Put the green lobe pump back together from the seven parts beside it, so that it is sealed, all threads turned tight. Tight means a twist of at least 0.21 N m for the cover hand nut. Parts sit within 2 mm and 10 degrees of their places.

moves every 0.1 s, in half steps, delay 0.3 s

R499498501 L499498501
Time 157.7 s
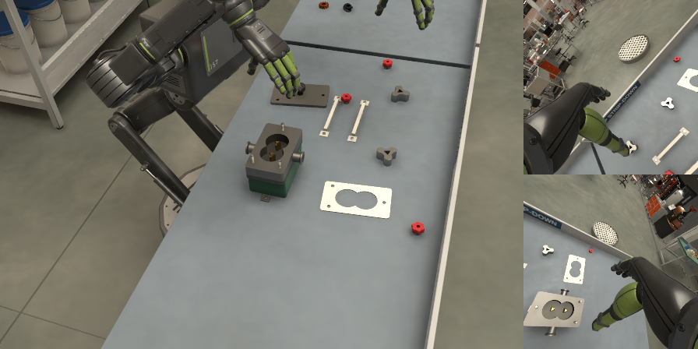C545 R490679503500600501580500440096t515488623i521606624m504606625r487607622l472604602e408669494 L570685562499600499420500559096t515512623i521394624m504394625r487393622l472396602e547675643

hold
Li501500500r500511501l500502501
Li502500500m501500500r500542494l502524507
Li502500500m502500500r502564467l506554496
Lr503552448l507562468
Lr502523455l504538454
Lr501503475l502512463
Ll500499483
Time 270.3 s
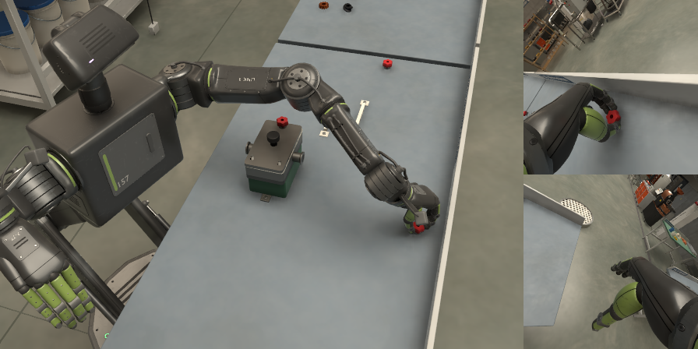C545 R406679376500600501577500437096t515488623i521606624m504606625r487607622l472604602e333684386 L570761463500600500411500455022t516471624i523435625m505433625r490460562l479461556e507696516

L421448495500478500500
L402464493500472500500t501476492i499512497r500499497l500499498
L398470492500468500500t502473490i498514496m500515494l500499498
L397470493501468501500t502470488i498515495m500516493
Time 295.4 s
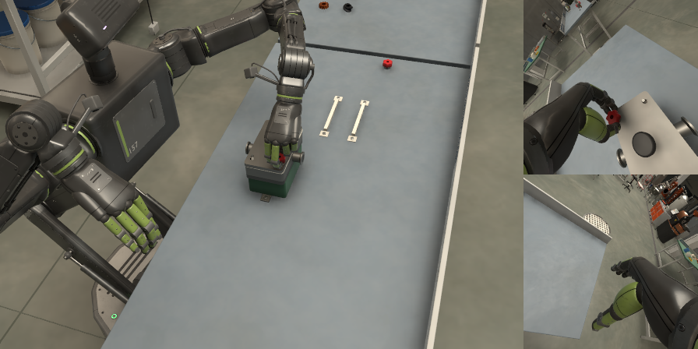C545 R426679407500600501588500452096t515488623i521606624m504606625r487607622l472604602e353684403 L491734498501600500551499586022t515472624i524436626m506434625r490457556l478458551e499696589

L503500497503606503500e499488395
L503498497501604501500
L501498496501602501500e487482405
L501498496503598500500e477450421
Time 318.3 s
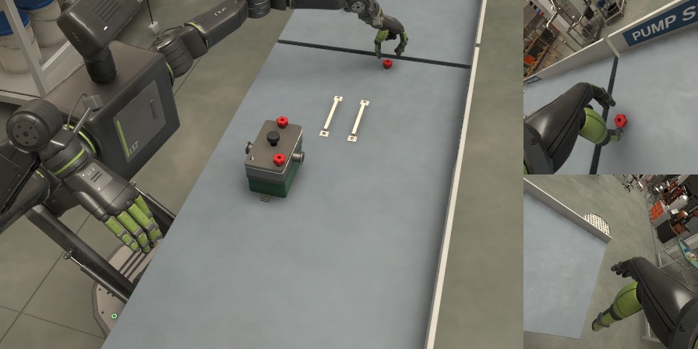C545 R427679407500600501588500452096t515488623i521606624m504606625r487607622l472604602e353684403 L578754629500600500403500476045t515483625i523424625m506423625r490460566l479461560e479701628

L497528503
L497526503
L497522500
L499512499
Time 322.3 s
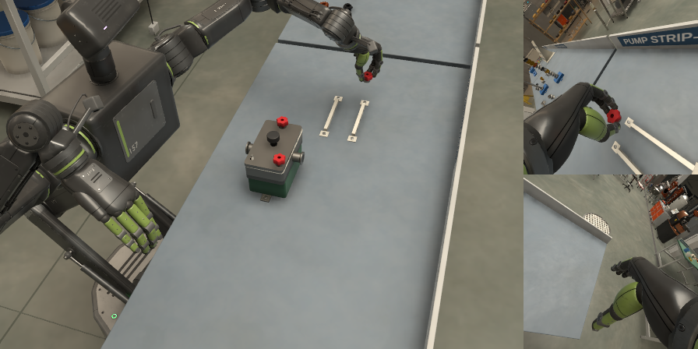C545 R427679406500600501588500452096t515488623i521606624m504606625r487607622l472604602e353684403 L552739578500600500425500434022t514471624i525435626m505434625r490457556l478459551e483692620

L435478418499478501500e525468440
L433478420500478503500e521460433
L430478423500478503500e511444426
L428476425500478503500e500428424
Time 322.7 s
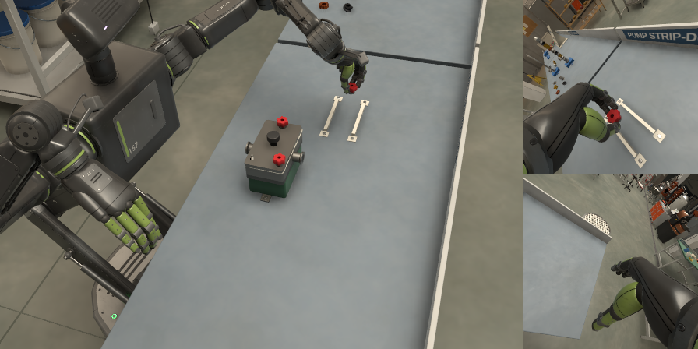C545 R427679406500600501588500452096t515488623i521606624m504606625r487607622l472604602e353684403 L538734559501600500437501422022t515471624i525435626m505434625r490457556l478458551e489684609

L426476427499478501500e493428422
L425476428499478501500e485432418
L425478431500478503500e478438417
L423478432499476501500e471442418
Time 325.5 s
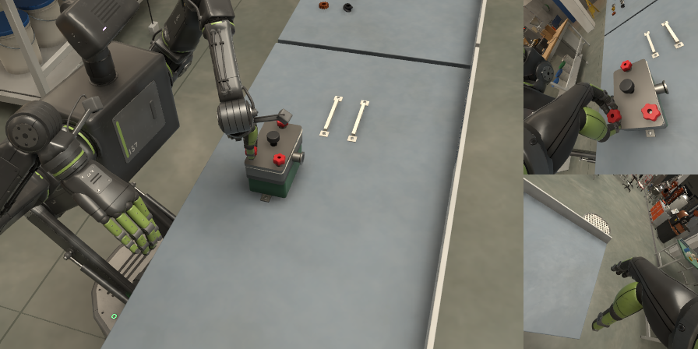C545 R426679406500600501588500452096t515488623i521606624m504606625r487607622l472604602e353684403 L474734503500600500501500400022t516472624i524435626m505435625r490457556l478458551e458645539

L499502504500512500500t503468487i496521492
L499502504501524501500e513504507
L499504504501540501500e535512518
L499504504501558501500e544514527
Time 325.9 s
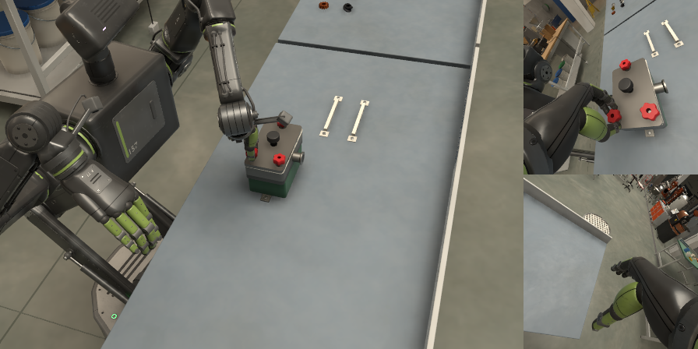C545 R426679406500600501588500452096t515488623i521606624m504606625r487607622l472604602e353684403 L474734503500600500497500400022t516472624i524435626m505435624r490457556l478458551e458645539

L500504506501578501500
L500504506501594501500
L500504506501604501500e524498547
L501504507501606501500e541510561
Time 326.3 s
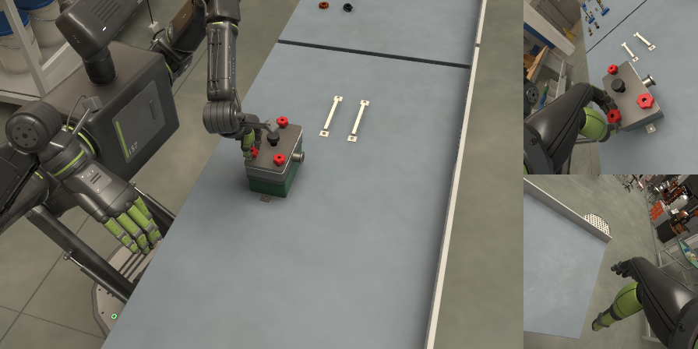C545 R426679406500600501588500452096t515488623i521606624m504606625r487607622l472604602e353684403 L474734503500600500457500410022t516472624i524435625m505436624r490457556l478458551e464647544

L503506506501604501500
L503506506503604500500
L503506506503604500500t502466487i497520493m501512496
L503506506503606503500e540530599
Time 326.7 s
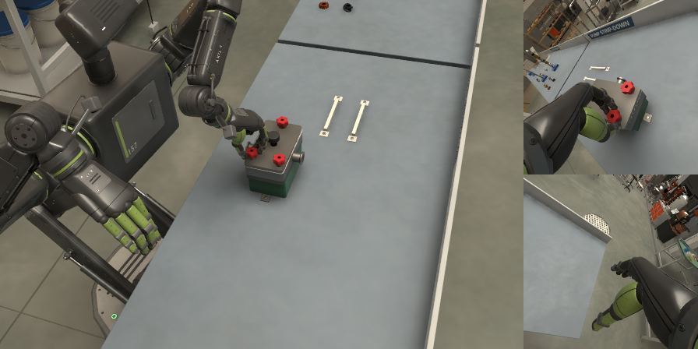C545 R426679406500600501588500452096t515488623i521606624m504606625r487607622l472604602e353684403 L474734503500600500406500466022t516472624i524435625m505436624r490457556l478458551e471647558

L504508504503606503500
L503508503501604501500e540558607
L501508504501598501500e532564599
L501510504501594501500e526566585
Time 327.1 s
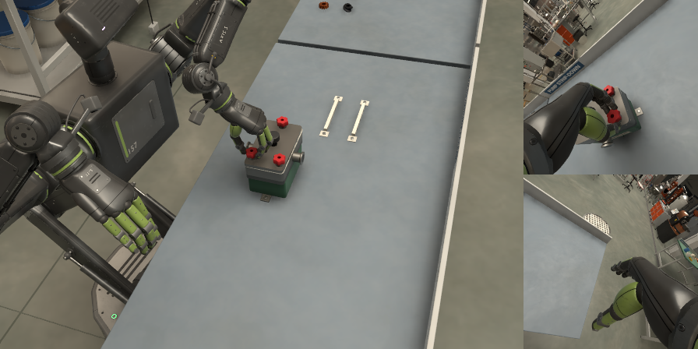C545 R426679406500600501588500452096t515488623i521606624m504606625r487607622l472604602e353684403 L474734503500600500410500543022t514472624i524436625m507435625r490457556l478458551e479653579

L501510501501588501500e522562566
L501508501501580501500t505466486e519556547
L501508501501578501500e524562532
L501508501500578503500e537584517
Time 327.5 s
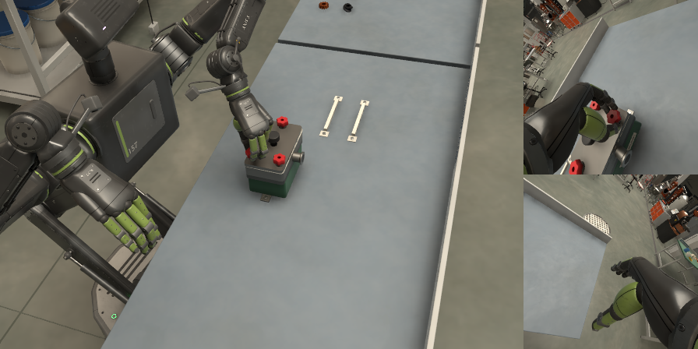C545 R426679406500600501588500452096t515488623i521606624m504606625r487607622l472604602e353684403 L474734503501600500459500591022t513472624i524436625m507435625r490457556l478458551e485666597

L500508500500580503500e541592501
L501508499501584501500t508466486
L501508499501590501500
L500508497501596501500
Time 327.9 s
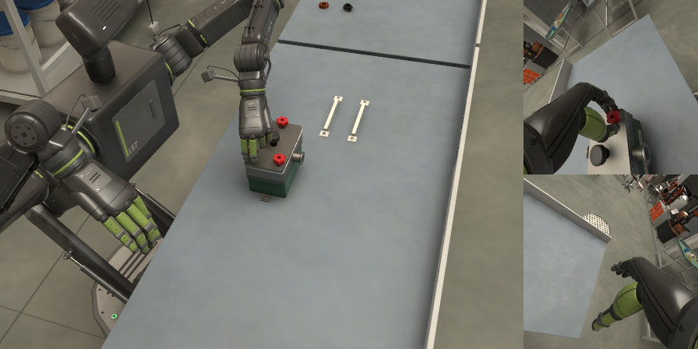C545 R426679407500600501588500452096t515488623i521606624m504606625r487607622l472604602e353684403 L475734504501600500515500599022t513473624i524437625m507435625r490457556l478458551e491682601

L499506499501600501500e529532431
L499506499500604503500
L499506499500606503500e519516407
L499506499501606501500t503465486m499510496
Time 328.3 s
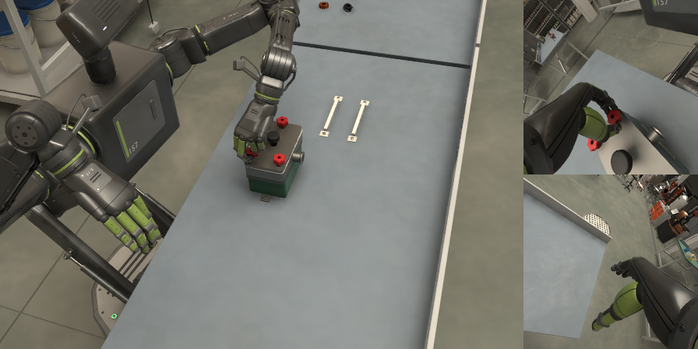C545 R426679407500600501588500452096t515488623i521606624m504606625r487607622l472604602e353684403 L475734503501600500575499566022t516473625i524436625m507437624r490457556l478458551e498691591

L497506497500606500500
L499504499500606500500e500508404
L499504499501606501500e492500411
L497504497503604500500e481468417
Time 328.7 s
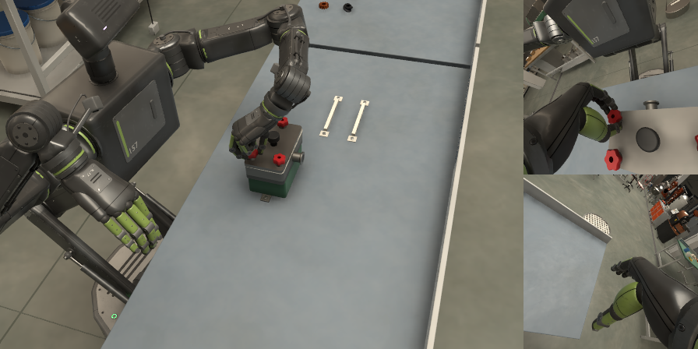C545 R426679406500600501588500452096t515488623i521606624m504606625r487607622l472604602e353684403 L475734503500600499600500494022t517473625i524436625m506437624r490457556l478458551e500694571

L497504497501604499500e471438432
L497504500500600500500e463422446
L499504501501582501500t500467486i496522491e464430462
L499504501501558501500e472450475
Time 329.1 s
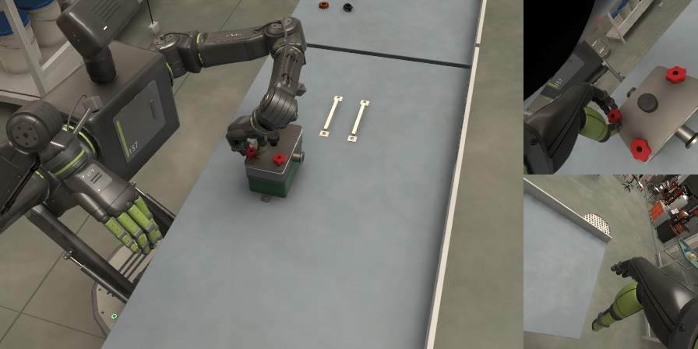C545 R427679406500600501588500452096t515488623i521606624m504606625r487607622l472604602e353684403 L474734503500600499566500425022t518472624i524434626m506436624r490457556l478458551e497687554

L499504501500530500500
hold
hold
hold
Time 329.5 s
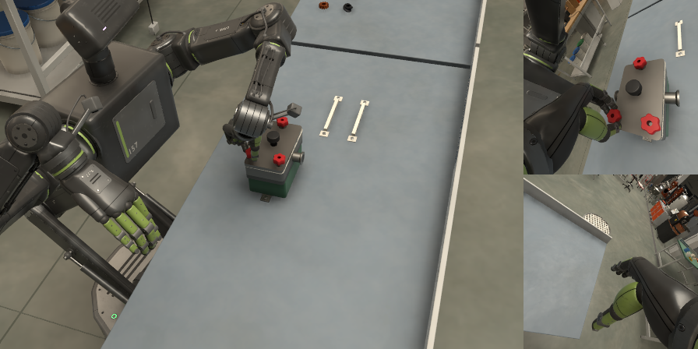C545 R426679406500600501588500452096t515488623i521606624m504606625r487607622l472604602e353684403 L474735503500600500528500404022t516472624i524435625m506436625r490457556l478458551e491676549

L497502500499498501500t501476492i497515495m500509497
L497502500499494501500t500493498i499504499m500503499
L497502500500486500500t500501500i500499500m500499500
L497502500500474500500t500503500i500497500m500497500
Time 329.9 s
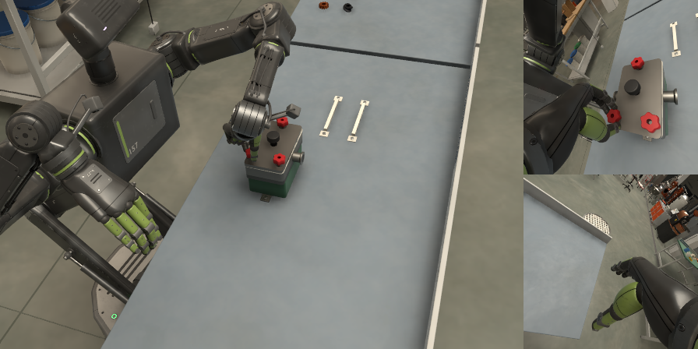C545 R426679406500600501588500452096t515488623i521606624m504606625r487607622l472604602e353684403 L474734503500600500528500404022t515472624i524434625m506435625r490457556l478458551e491676549

L499502501497454500500t500506500i500495500m500495500e506498517
L500500503499432499500t500510500i499492500m500490500r500501502l500501501
L501498504499412499500t500507500i499492499m500494500r500502506l500502505e510496547
L501500504497398500500t500503500i500497500r500502505l500501504
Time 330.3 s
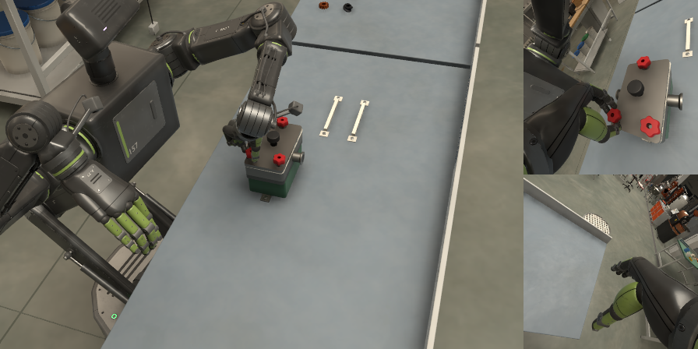C545 R426679406500600501588500452096t515488623i521606624m504606625r487607622l472604602e353684403 L474735503500600500547500412029t515475624i524430626m506432625r490457556l478458551e492676551

L500496506497394500500r500503505l501501506
L499496504499392499500i500502500m501500500r500502503e519526592
L499498504499390499500r500501503l501501504
L499500504499390501500l500500502
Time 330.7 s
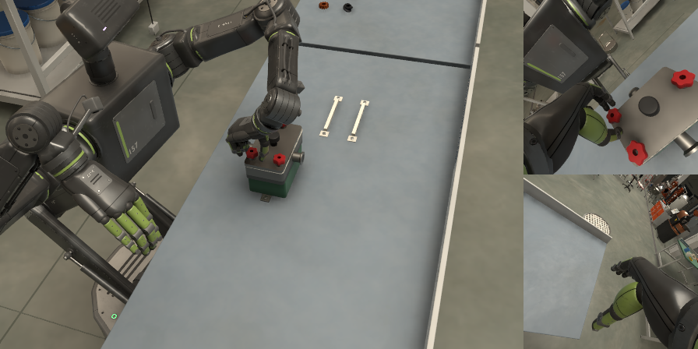C545 R427679406500600501588500452096t515488623i521606624m504606625r487607622l472604602e353684403 L474735503500600499594500466042t515481624i524424625m506426625r490460561l478460555e495677564

L497498503497390500500r500500502e482486598
L499498504499392499500r500499501l500500501
L499498504499394499500r500499501e459458578
L497498503499396499500r500499501
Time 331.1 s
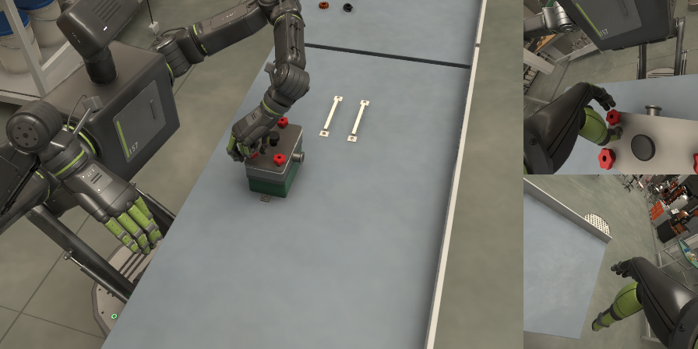C545 R427679406500600501588500452096t515488623i521606624m504606625r487607622l472604602e353684403 L475735503501600500588500547041t515481624i523426625m507426625r490461565l478461559e495678586

L499496501499402499500e438420534
L500498500499410499500
L500498500499420499500e409384472
L500496503499436499500
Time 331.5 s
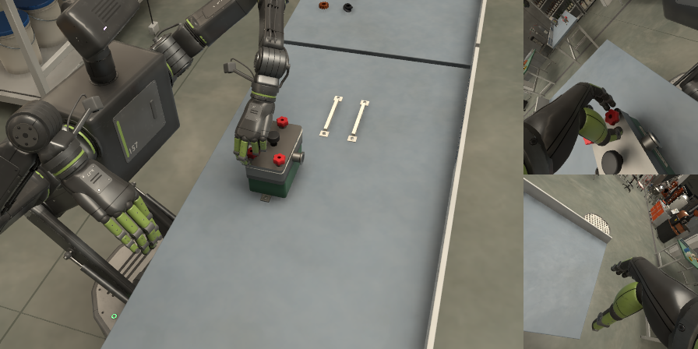C545 R426679406500600501588500452096t515488623i521606624m504606625r487607622l472604602e353684403 L474735504501600500530499595041t515481624i523426625m507426625r490460566l478461560e484666598

L503496503500448500500e428428462
L503498503500454500500
L503498503500454500500e463468472
L501498501499450499500e469474469
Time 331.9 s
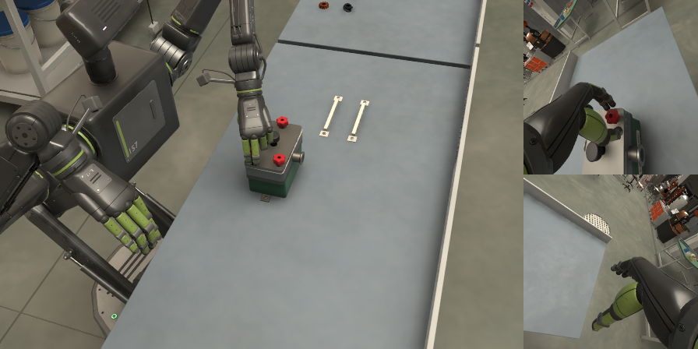C545 R426679406500600501588500452096t515488623i521606624m504606625r487607622l472604602e353684403 L474734504501600501481499598041t515481624i523426625m507426625r490460566l478461560e466645591

L500498500499442499500e484484470
L501496499497436500500e501494470
L501498499497432500500e515502465
L501498501499418499500e524506445
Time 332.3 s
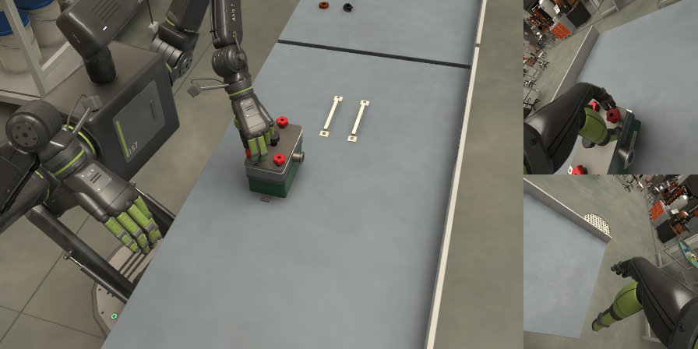C545 R426679406500600501588500452096t515488623i521606624m504606625r487607622l472604602e353684403 L474735504501600501446499584041t515481624i523426625m507426625r490460566l478461560e460640585

L501498501499400499500e532514422
L500498500499392499500e541526408
L500500500500390500500e538534405
L500498500500390500500e538542411
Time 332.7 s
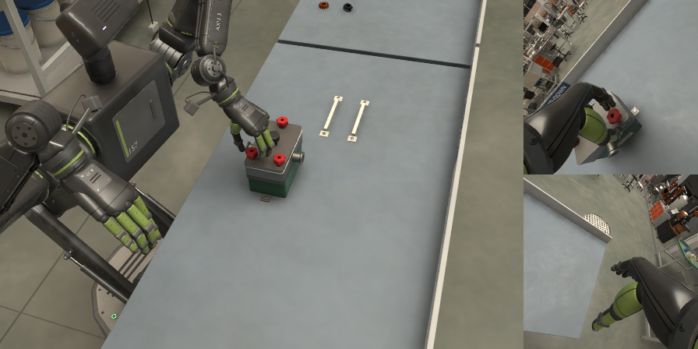C545 R426679406500600501588500452096t515488623i521606624m504606625r487607622l472604602e353684403 L474734503501600500407500537041t515481624i523426625m507426625r490460566l478461560e465641574

L499498501500390500500
L500500503500390500500
L500498503499390499500
L500498500499390499500
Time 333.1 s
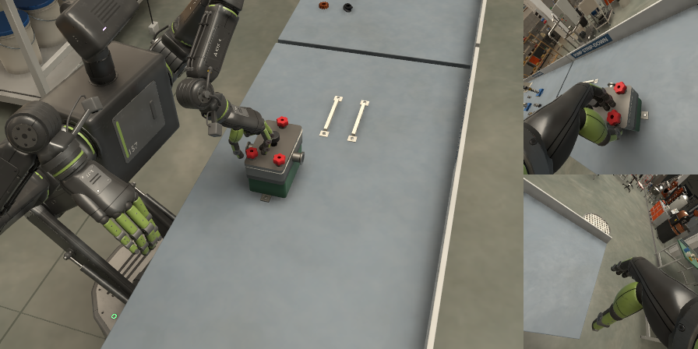C545 R426679406500600501588500452096t515488623i521606624m504606625r487607622l472604602e353684403 L474734503500600500410500455041t515481624i523426625m507426625r490460566l478461560e471648555

L501498501499396499500e467494456
L501498504499416501500e436474456
L500496503497438500500e435474464
L499496501497466500500
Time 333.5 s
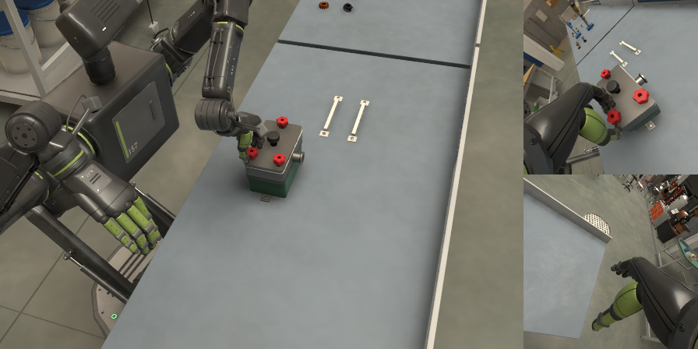C545 R427679406500600501588500452096t515488623i521606624m504606625r487607622l472604602e353684403 L474734503500600501472501404041t515481624i523426625m507426625r490460566l478461560e467649543

hold
L503500503500500500500
hold
L499498501t500495500i500504500m500504500
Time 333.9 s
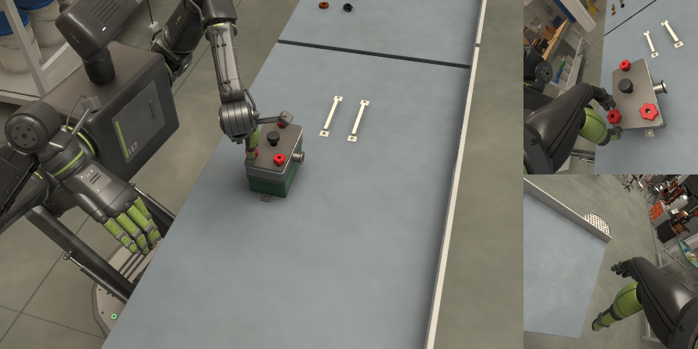C545 R426679406500600501588500452096t515488623i521606624m504606625r487607622l472604602e353684403 L474734503499600500501500400041t515481624i523426625m507426625r490460566l478461560e459646539

L497498503500504500500
L499498501500506500500i500504500m500504500
L500498503500506500500t500496500i500504500m500504500
L500498503500506500500t500496500i500504500m500504500e507502504
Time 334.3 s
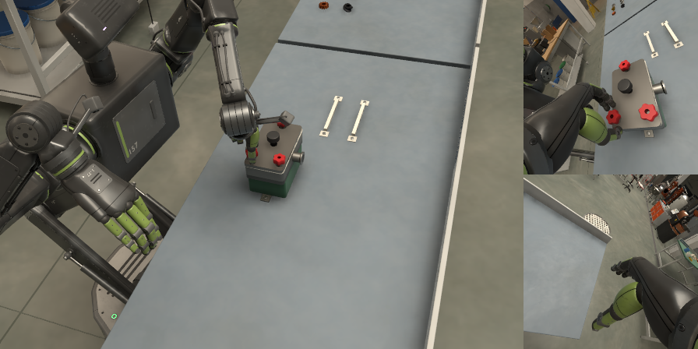C545 R426679406500600501588500452096t515488623i521606624m504606625r487607622l472604602e353684403 L474734503500600500500500400035t515478624i523429625m507428625r490460566l478461560e459646539

L500500503499508501500i500504500m500504500e511504506
L500500503499510501500t500496500i500504500m500499500e510502504
L499500501500518500500t500499500i501500500m500501500e510504507
L499500501500532500500t501487497i499505499m499506498r500500499l500500499e518508513
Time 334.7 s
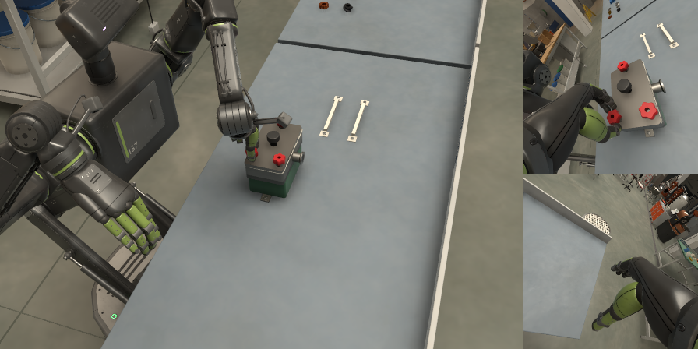C545 R426679406500600501588500452096t515488623i521606624m504606625r487607622l472604602e353684403 L474734503499600500495500400027t515474624i523433625m507432625r490460566l478461560e460646540

L500500503500554500500t502476492i498511497m499513496r500500497l501500497e520504520
L500498503500574500500t501478492
L500498503500590500500t501477492i499512496m500512495r500500497
L500500506503600500500m500512496r500500497l501500497e523498548
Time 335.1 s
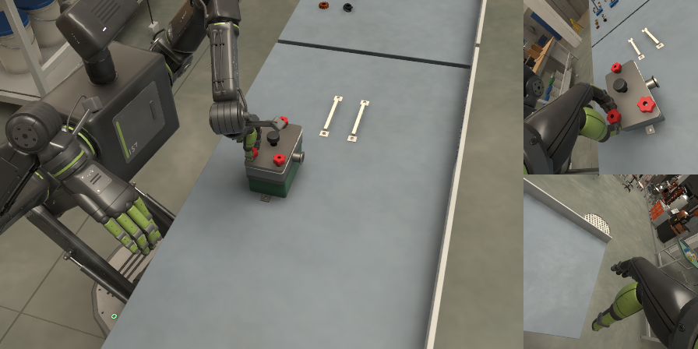C545 R426679406500600501588500452096t515488623i521606624m504606625r487607622l472604602e353684403 L474734503499600500470500405024t516472624i523434625m506433625r490460565l479461559e464647543

L501500504503604500500t501476491i499512496m500512495
L501500504501606501500t501472490i498513496m500513495r500500497e547514572
L501500504500606503500t501469487i498514495m500514494r500500497l500500498e560528585
L501502504500606503500t502468487i498515495m500515494l500500498
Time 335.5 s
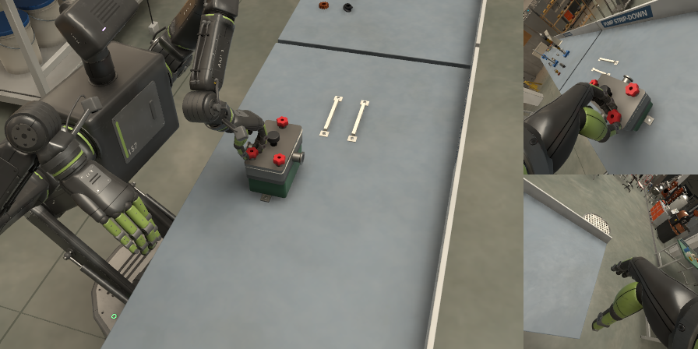C545 R426679406500600501588500452096t515488623i521606624m504606625r487607622l472604602e353684403 L474734503499600501413500450022t516472624i524435625m506434625r490460561l479461555e468646553

L501502504500606500500r500499497l500499498
L501502504501606501500i497515495e540548610
L501502504500604503500
L501504504500600503500t501468487r499499499l500499499
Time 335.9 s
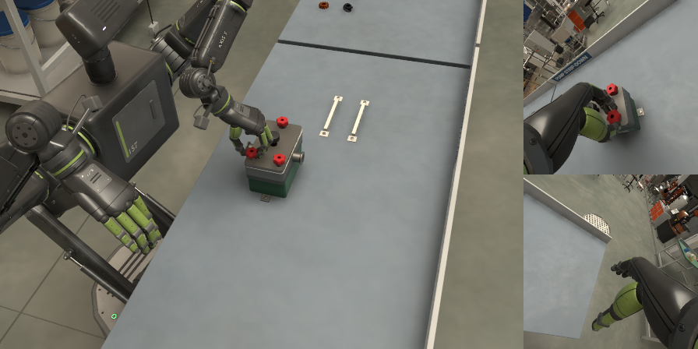C545 R426679406500600501588500452096t515488623i521606624m504606625r487607622l472604602e353684403 L474734503500600501404500529022t516472624i525435625m506434625r490460558l479460553e480653574

L501504504500592503500e517564585
L500504503500584503500
L500504503500580503500r500498499l500499499
L501502501501578504500e524568527
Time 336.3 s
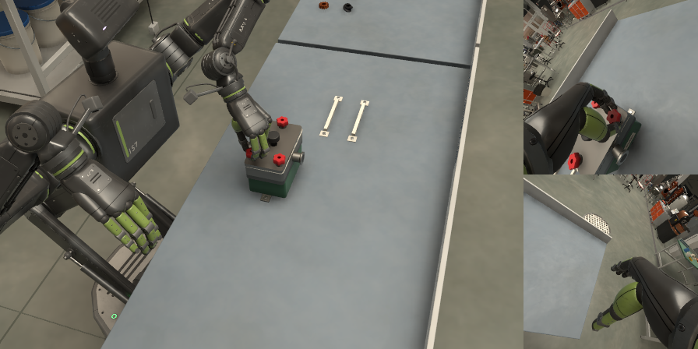C545 R426679406500600501588500452096t515488623i521606624m504606625r487607622l472604602e353684403 L474734504501600500450500586022t516471624i524435625m506434625r490459557l479459552e486667596

L501502501501576504500e534582508
L500502500500580503500e540592491
L500502500501590504500
L500502500503598503500
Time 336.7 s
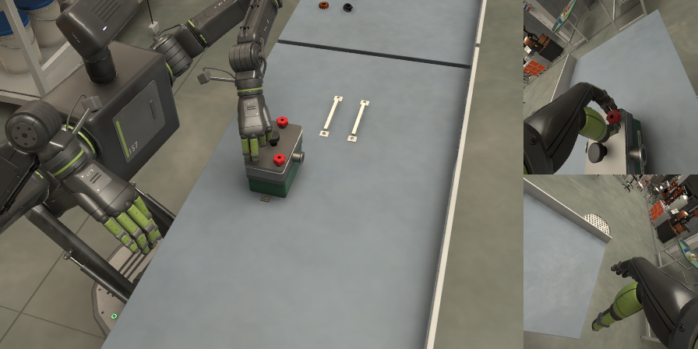C545 R426679406500600501588500452096t515488623i521606624m504606625r487607622l472604602e353684403 L474734504501600500506500600022t515472624i524435625m506434625r490457556l478458551e491681602

L500502500503602503500
L500500500501606504500
L500500500501608504500
L500500500503608503500e515512400
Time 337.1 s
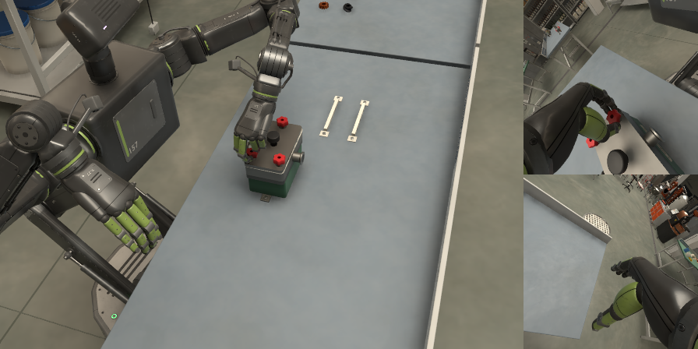C545 R426679406500600501588500452096t515488623i521606624m504606625r487607622l472604602e352684403 L475734504502600500570499571022t515472624i524435625m506434625r490457556l478458551e498693593

L500500497501608501500
L499500499503608500500e500500398
L499498499503606500500e491484404
L499498499504606501500e481454417
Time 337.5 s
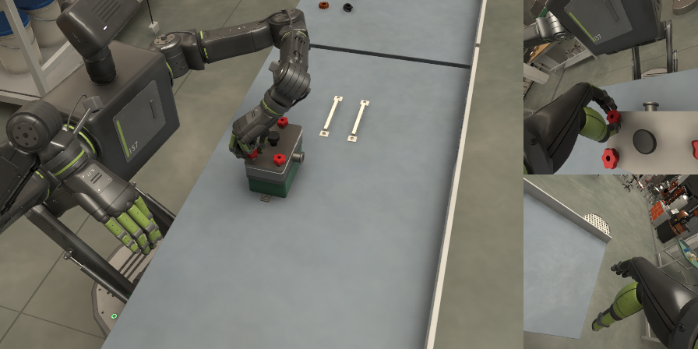C545 R426679406500600501588500452096t515488623i521606624m504606625r487607622l472604602e353684403 L475734504501600498600499498022t515471624i524435625m506434625r490457556l478458551e501697573

L499498499504606501500e471428429
L499498499503602500500e463416441
L499498501503584500500e463422458
L499498501503560500500e469440472
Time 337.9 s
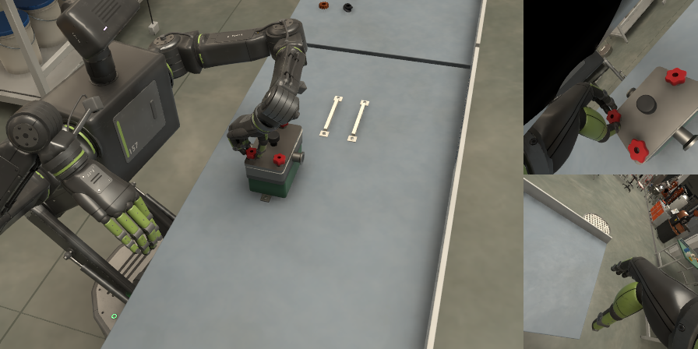C545 R427679406500600501588500452096t515488623i521606624m504606625r487607622l472604602e353684403 L475734504500600499568499427022t515471624i524435625m506434625r490457556l478458551e497689555

L500498503501532501500
L500498503500510500500
hold
Lt501477492i498511497m500512496
